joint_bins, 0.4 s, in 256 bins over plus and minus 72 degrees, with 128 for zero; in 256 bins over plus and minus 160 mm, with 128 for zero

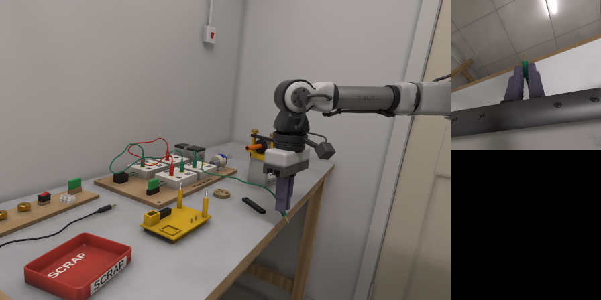R joints 94 88 -97 132 -94 88 -133, 539 -166 836, -5 1 -100, 16 99 0, 9. Torso joints 623. Base. Camera 377 411 1079, 46 -86 -23, -86 -49 10

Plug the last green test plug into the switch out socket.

116 131 139 112 132 127 122 0 128 128 128 128
